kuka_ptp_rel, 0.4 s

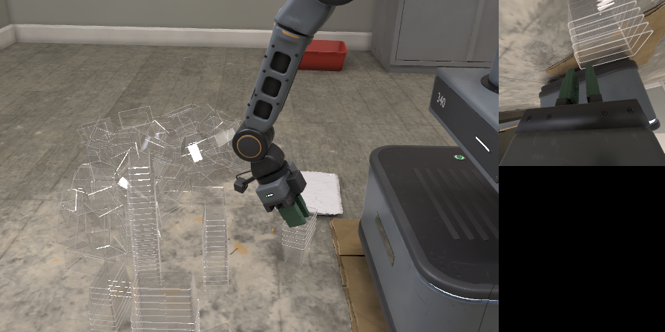R joints 19 86 76 -6 47 9, 392 -127 133, -49 8 -87, -36 -92 12, 15. Torso joints 54. Camera 491 752 681, 0 -90 -44, -100 -1 2

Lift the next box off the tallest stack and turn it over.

PTP_REL {A1 0.53, A2 -16.46, A3 14.61, A4 6.19, A5 -6.56, A6 -10.95}
GRIP(60.4)
